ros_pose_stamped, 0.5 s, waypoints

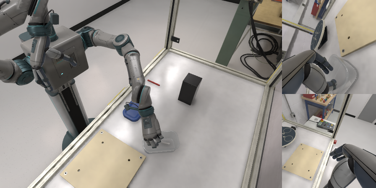R 437 -177 1307, 35 31 -88, 2 -94 -33, 93, tips 15 -10 122, 21 103 119, 4 105 123, -13 105 119, -28 101 98. L 743 -29 999, 34 25 -91, -59 81 0, 23, tips 15 -29 122, 23 -67 122, 6 -67 123, -9 -32 77, -18 -32 68. Camera 913 -362 1715, -40 53 -75, 78 62 2
right_pose: {position: {x: 0.4369, y: -0.1767, z: 1.3070}, orientation: {x: -0.971, y: 0.020, z: -0.175, w: 0.165}}
right_gripper: {position: 0.0931}
right_thumb: {thumb_x: 0.0148, thumb_y: -0.0097, thumb_z: 0.1220}
right_index: {index_x: 0.0213, index_y: 0.1034, index_z: 0.1191}
right_middle: {middle_x: 0.0039, middle_y: 0.1051, middle_z: 0.1229}
right_ring: {ring_x: -0.0126, ring_y: 0.1054, ring_z: 0.1195}
right_little: {little_x: -0.0284, little_y: 0.1015, little_z: 0.0984}
left_pose: {position: {x: 0.7432, y: -0.0287, z: 0.9988}, orientation: {x: -0.301, y: 0.929, z: 0.067, w: 0.205}}
left_gripper: {position: 0.0232}
left_thumb: {thumb_x: 0.0152, thumb_y: -0.0285, thumb_z: 0.1216}
left_index: {index_x: 0.0232, index_y: -0.0667, index_z: 0.1224}
left_middle: {middle_x: 0.0059, middle_y: -0.0668, middle_z: 0.1225}
left_ring: {ring_x: -0.0086, ring_y: -0.0316, ring_z: 0.0769}
left_little: {little_x: -0.0182, little_y: -0.0323, little_z: 0.0683}

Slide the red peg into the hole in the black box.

right_pose: {position: {x: 0.4368, y: -0.1767, z: 1.3071}, orientation: {x: -0.970, y: 0.020, z: -0.175, w: 0.165}}
left_pose: {position: {x: 0.7218, y: -0.0208, z: 1.0477}, orientation: {x: -0.301, y: 0.929, z: 0.067, w: 0.205}}
left_gripper: {position: 0.0234}
left_thumb: {thumb_x: 0.0154, thumb_y: -0.0287, thumb_z: 0.1216}
left_index: {index_x: 0.0232, index_y: -0.0665, index_z: 0.1224}
left_middle: {middle_x: 0.0058, middle_y: -0.0669, middle_z: 0.1225}
left_little: {little_x: -0.0182, little_y: -0.0326, little_z: 0.0699}
